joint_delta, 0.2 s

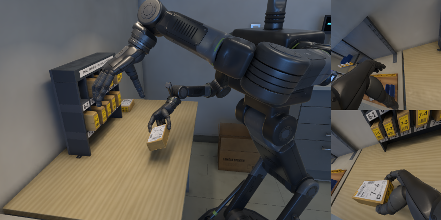R joints -21 33 2 126 42 -51 74, 363 -213 910, 26 80 -53, 80 -49 -34, 73, tips 15 3 124, 24 91 125, 6 91 125, -10 41 57, -22 41 52. L joints 96 27 -74 87 -118 89 -123, 566 94 1203, 0 0 -100, -100 0 0, 96, tips 15 12 123, 21 -106 124, 4 -106 125, -13 -107 122, -28 -104 102. Torso joints 383. Base. Camera 641 686 1412, -30 -87 -40, -94 33 -3

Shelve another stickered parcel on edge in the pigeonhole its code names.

R443487614543532419628485t502523499i500487500m500489499r500501499l500500499 B500500500
